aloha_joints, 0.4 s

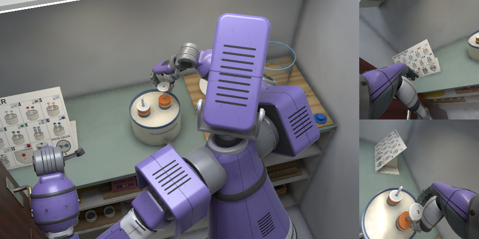R joints 66 36 -40 107 45 -84 25, 536 -130 244, 2 0 -100, 94 35 2, 44, tips 15 16 124, 24 76 125, 7 76 125, -10 42 57. L joints 21 60 25 127 63 -96 21, 392 376 312, 0 0 -100, -100 0 0, 96, tips 15 12 123, 21 -106 124, 4 -106 125, -13 -107 122. Torso joints 497. Base. Camera -337 417 1307, 51 -36 -78, -61 -80 -3
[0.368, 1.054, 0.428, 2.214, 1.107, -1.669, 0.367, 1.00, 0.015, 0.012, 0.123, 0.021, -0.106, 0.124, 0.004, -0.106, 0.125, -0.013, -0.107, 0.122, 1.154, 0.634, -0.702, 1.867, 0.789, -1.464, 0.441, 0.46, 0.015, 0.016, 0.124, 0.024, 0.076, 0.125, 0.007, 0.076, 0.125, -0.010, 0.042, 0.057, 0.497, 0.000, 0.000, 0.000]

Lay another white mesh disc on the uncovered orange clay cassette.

[0.369, 1.055, 0.427, 2.213, 1.107, -1.669, 0.367, 1.00, 0.015, 0.012, 0.123, 0.021, -0.106, 0.124, 0.004, -0.106, 0.125, -0.013, -0.107, 0.122, 1.106, 0.636, -0.715, 1.857, 0.747, -1.404, 0.435, 0.31, 0.016, 0.023, 0.124, 0.023, 0.072, 0.125, 0.006, 0.072, 0.125, -0.010, 0.041, 0.058, 0.497, 0.000, 0.000, 0.000]
